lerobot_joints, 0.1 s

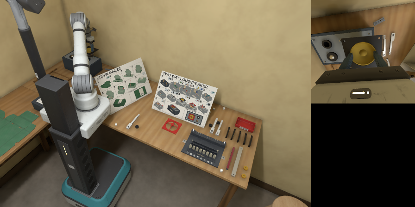R joints -34 48 73 0 60 40, 602 371 1029, -1 -1 -100, -10 -99 1, 63. Torso joints 599. Base. Camera -755 -782 2012, 68 26 -68, 40 -92 5
{"j1.pos": -34.4, "j2.pos": 47.9, "j3.pos": 72.9, "j4.pos": 0.2, "j5.pos": 60.0, "j6.pos": 40.2, "grip.pos": 58, "t1.pos": 599.0, "forward.pos": 0.0, "left.pos": 0.0, "turn_left.pos": 0.0}

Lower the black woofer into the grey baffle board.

{"j1.pos": -36.2, "j2.pos": 54.1, "j3.pos": 63.1, "j4.pos": -0.2, "j5.pos": 63.2, "j6.pos": 41.4, "grip.pos": 62, "t1.pos": 599.3, "forward.pos": 0.0, "left.pos": 0.0, "turn_left.pos": 0.0}
